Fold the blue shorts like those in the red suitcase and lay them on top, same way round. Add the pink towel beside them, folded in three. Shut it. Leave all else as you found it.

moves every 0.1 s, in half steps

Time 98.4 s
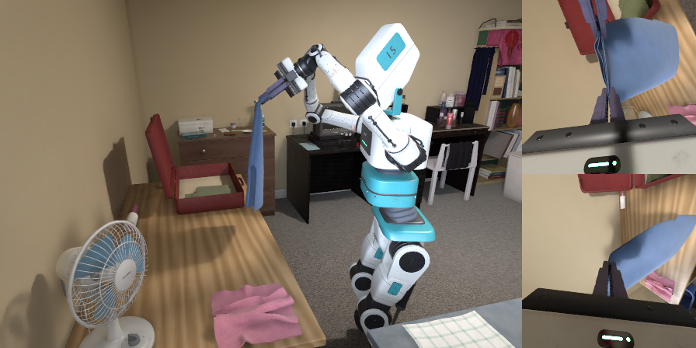C519 R498544601422550464558581487005e569569669 L498539568421559516558581486005e571529491

hold
hold
hold
hold
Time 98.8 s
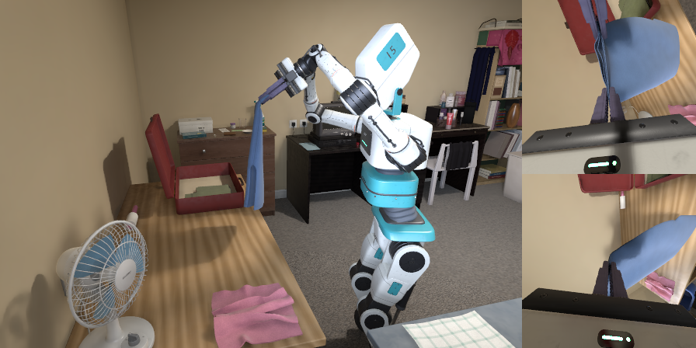C519 R498544601422550464558581487005e569569669 L498539568421559516558581486005e571529491

hold
hold
hold
hold
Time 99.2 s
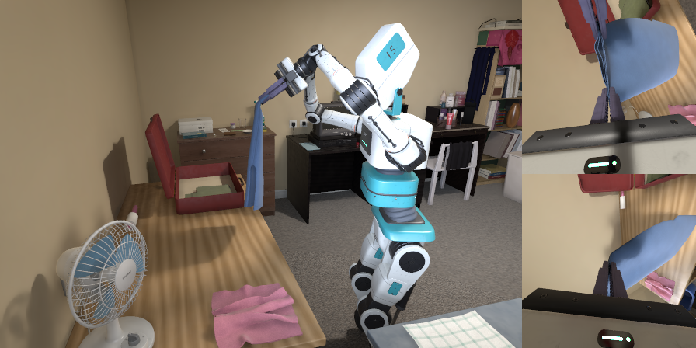C519 R498544601422550464558581487005e569569669 L498539568421559516558581486005e571529491

hold
hold
hold
hold
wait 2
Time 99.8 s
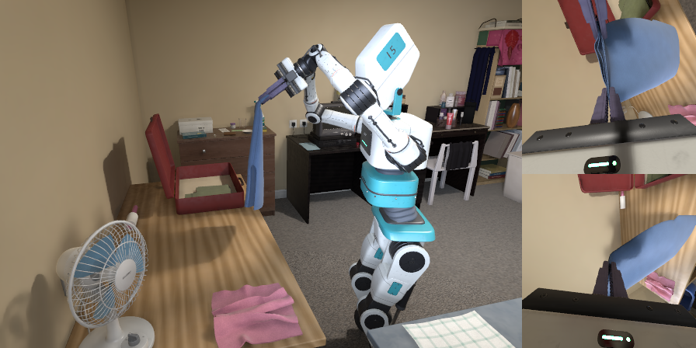C519 R498544601422550464558581487005e569569669 L498539568421559516558581486005e571529491

hold
hold
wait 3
B502500496
B503500488
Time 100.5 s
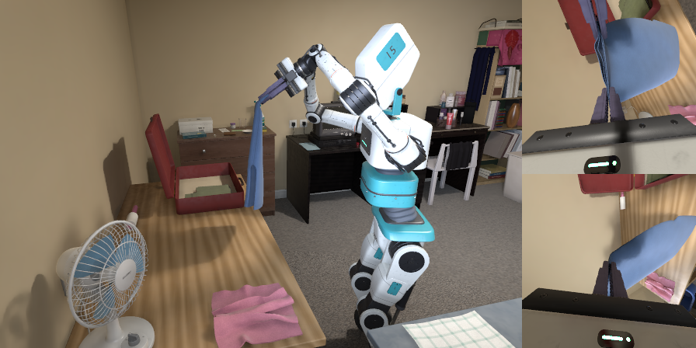C519 R498544602421550464558581486005e569569670 L498539569421559517557581486005e570529492

B505500478
L501500504 B507500467
B510500458
R499500504 B512499450
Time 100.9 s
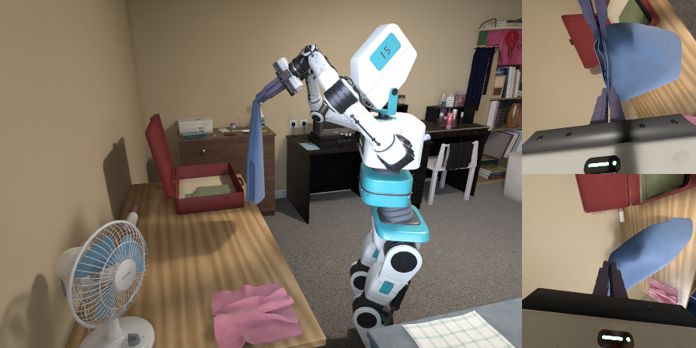C519 R499544619418550473556581480005e575569677 L495539586423559525555581479005e560529500

B513499443
B514499436
R504498501 L501498502 B516499431
B517499427
